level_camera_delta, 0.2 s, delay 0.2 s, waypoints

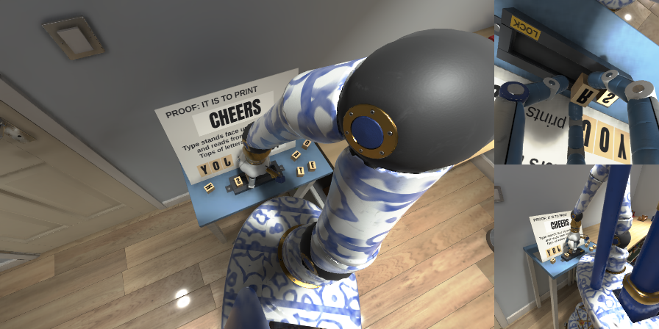R 19 634 291, -3 99 10, -93 1 -38, 29, tips 0 -19 145, 21 11 146, -21 11 146. Base. Head 7 63. Camera 1493, 0 89 46, 100 0 0

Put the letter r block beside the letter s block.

R488506496501498502486i495499499m503500499 B500500500 E495496
